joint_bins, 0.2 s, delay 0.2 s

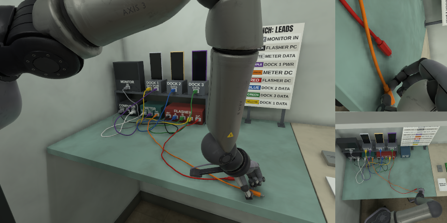R joints 45 119 54 114 -20 41 -57, 54 -558 0, -30 -31 -90, 73 -69 -1, 2, tips 14 27 90, 16 47 91, 5 37 62, -8 34 55. Torso joints 809. Base. Camera -288 -298 362, 94 -14 -33, -16 -99 -5

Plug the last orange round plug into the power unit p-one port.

125 132 132 131 129 126 126 0 128 125 129 128 130 130 128 128 126 128 128 127 128 128 128 128
